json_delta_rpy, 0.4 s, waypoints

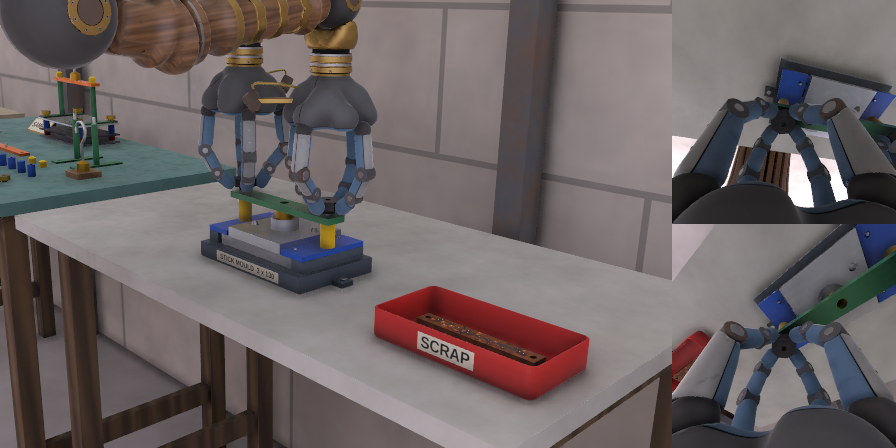R 580 -203 122, 0 0 -100, 99 15 0, 29, tips 0 -25 178, 25 -1 178, 0 24 178, -25 0 178. L 579 -8 122, 0 0 -100, 85 -53 0, 29, tips 0 24 178, 25 0 178, 1 -25 178, -24 0 179. Camera -178 -999 392, 67 69 -27, 72 -69 2

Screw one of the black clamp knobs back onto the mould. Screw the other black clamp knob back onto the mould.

{"right": {"position": {"x": 0.2, "y": 1.1, "z": -0.9}, "rotation": {"roll": 0.3, "pitch": 0.2, "yaw": -44.9}, "grip": 0.07, "thumb": {"thumb_x": 0.0, "thumb_y": 13.1, "thumb_z": -6.1}, "index": {"index_x": -18.0, "index_y": 1.6, "index_z": -9.7}, "middle": {"middle_x": -0.4, "middle_y": -19.8, "middle_z": -10.1}, "ring": {"ring_x": 18.3, "ring_y": -0.2, "ring_z": -9.8}}, "left": {"position": {"x": 0.0, "y": 0.0, "z": 0.1}, "rotation": {"roll": -0.1, "pitch": 0.0, "yaw": -0.1}, "grip": 0.07, "thumb": {"thumb_x": 0.0, "thumb_y": -13.3, "thumb_z": -7.0}, "index": {"index_x": -19.5, "index_y": 0.0, "index_z": -10.2}, "middle": {"middle_x": -0.1, "middle_y": 19.3, "middle_z": -9.5}, "ring": {"ring_x": 19.0, "ring_y": -0.6, "ring_z": -10.0}}}
